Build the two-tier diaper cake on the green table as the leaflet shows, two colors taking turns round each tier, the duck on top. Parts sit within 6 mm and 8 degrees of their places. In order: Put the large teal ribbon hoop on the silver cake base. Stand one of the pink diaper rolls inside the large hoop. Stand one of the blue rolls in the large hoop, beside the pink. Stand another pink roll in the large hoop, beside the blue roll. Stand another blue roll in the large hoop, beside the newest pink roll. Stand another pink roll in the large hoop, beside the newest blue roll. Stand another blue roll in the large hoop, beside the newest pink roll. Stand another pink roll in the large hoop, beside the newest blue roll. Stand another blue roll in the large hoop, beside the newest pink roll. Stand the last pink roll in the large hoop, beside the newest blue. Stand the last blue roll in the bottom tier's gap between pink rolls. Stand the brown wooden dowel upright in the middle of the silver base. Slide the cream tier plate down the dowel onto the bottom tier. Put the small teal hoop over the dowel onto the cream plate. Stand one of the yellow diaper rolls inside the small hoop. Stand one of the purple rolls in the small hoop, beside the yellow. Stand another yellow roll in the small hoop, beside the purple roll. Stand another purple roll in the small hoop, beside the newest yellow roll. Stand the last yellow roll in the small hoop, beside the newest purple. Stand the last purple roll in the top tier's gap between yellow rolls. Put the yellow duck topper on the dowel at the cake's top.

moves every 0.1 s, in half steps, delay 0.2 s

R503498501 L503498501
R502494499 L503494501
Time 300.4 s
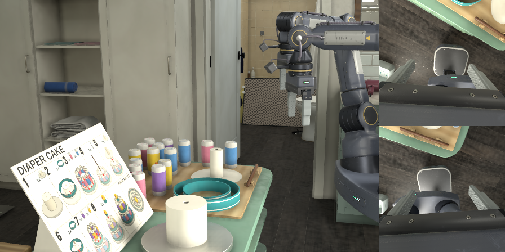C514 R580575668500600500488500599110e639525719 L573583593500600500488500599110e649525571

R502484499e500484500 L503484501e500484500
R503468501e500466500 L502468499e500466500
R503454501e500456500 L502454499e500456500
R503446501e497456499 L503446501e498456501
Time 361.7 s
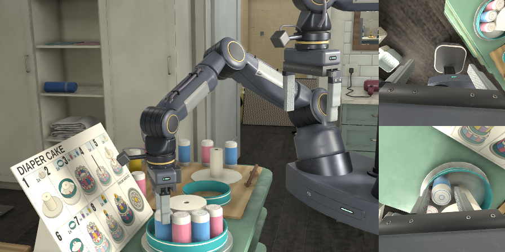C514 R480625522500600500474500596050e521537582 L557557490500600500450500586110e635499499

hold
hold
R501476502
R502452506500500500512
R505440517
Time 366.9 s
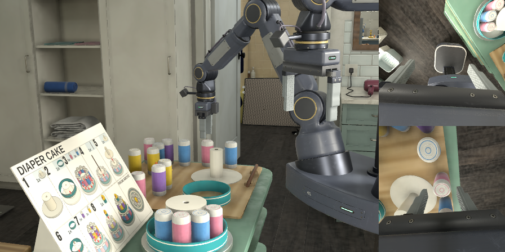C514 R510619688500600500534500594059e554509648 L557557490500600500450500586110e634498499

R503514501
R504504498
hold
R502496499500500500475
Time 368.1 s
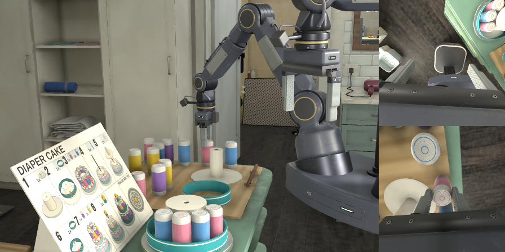C514 R510627688500600500534500594040e550512650 L557557490500600500450500586110e634498499

R504456498
R503426501
R503408501
R502400499500500500504
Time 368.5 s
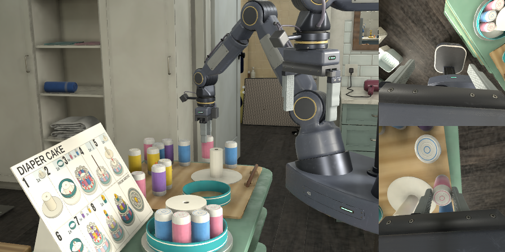C514 R510618688500600500534500594040e555509648 L557557490500600500450500586110e634498499

R502410495
R498426475
R491446449
R485468424
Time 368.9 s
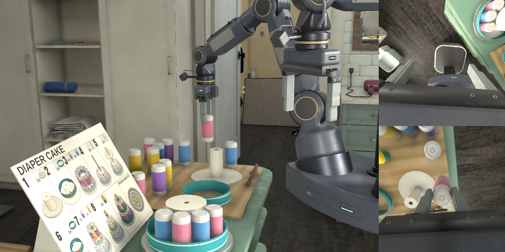C514 R510599686500600500534500594040e564503642 L557557490500600500450500586110e634498499

R480482406
R479490394
R479496394
R477498395
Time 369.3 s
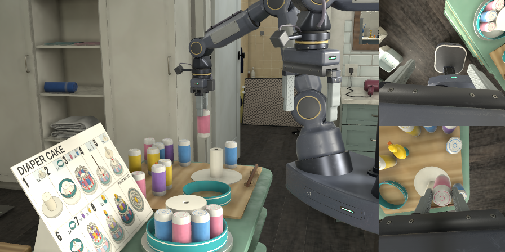C514 R506594667500600500534500594040e570500639 L557557490500600500450500586110e634498499

R478498396
R478498392
R479498396
R479498394500498500500
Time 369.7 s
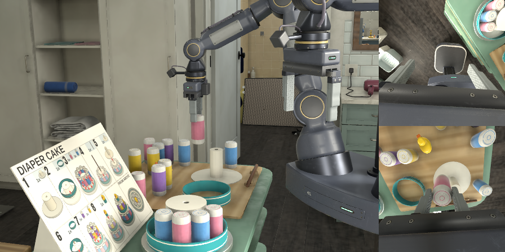C514 R500594644500600500534500594040e570500639 L557557490500600500450500586110e634498499

R477498395
R478498396
R477498395
R479496394
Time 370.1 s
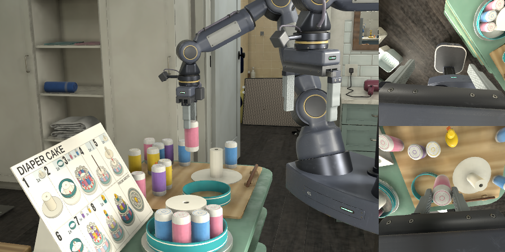C514 R495594621500600501533499594040e563501638 L557557490500600500450500586110e634498499

R478496392
R476498393
R478498396498500501500
R478498396
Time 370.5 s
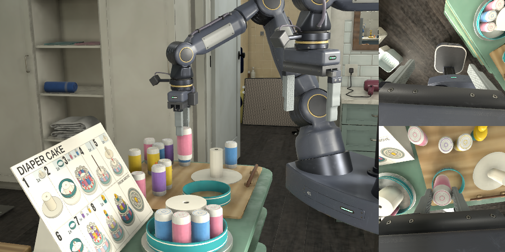C514 R490594598500600501533499594040e553504633 L557557490500600500450500586110e635498499

R479498394
R479498394e443528453
R478498396
R478498396
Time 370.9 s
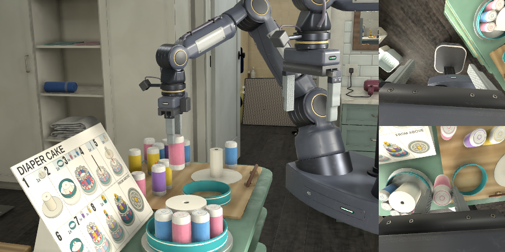C514 R485594575500600500533500594040e541509623 L557557490500600500450500586110e635498499

R479498394
R478498396
R478500396
R479504405
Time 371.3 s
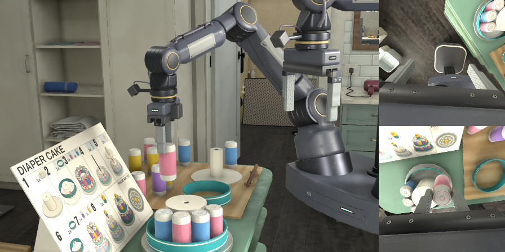C514 R479594553500600500533499594040e531516608 L557557490500600500450500586110e635498499

R482508416
R488514440
R494516466
R497510484
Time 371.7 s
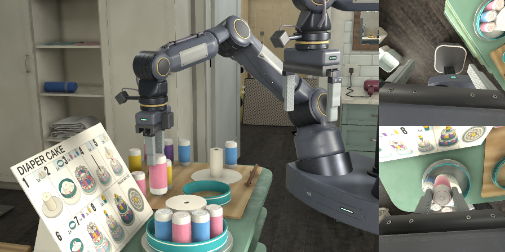C514 R475596535500600501533499594040e526525593 L557557490500600500450500586110e635498499

hold
hold
hold
hold
hold
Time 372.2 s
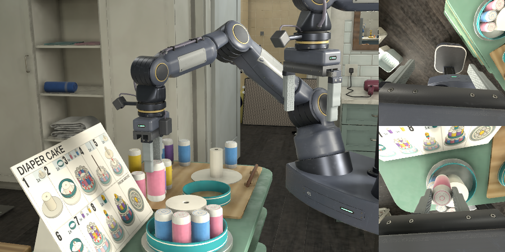C514 R475597532500600500533500594040e525526591 L557557490500600500450500586110e635498499

R502498504
hold
R502498504
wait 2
R501516502
R501534502
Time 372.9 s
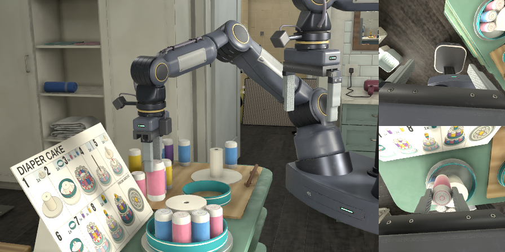C514 R475597533500600500533500594040e525526592 L557557490500600500450500586110e635498499

R501552502
R503562501
R503564501
R503562501500502500500
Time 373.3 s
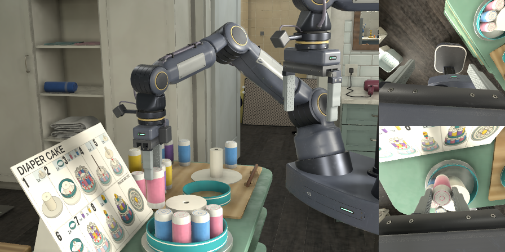C514 R474606533500600500533500594040e523529591 L557557490500600500450500586110e635498499

R501558502e483526496
R501552502e484526498
R503542501
R503528501
